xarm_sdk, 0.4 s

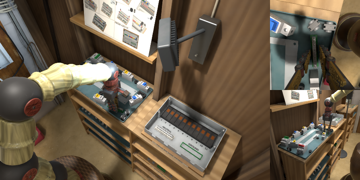R 480 32 32, 1 -1 -100, -99 -13 0, 25. Base. Camera 65 -386 919, 51 35 -79, 55 -84 -1
arm.set_servo_cartesian([480.3, 31.8, 32.3, -179.8, -0.4, -82.3])
arm.set_gripper_position(162)
base.move(0.0, 0.0, 0.0)

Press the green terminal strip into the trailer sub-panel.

arm.set_servo_cartesian([480.6, 31.6, 32.6, -179.7, -0.4, -82.3])
arm.set_gripper_position(1)
base.move(0.0, 0.1, 0.0)
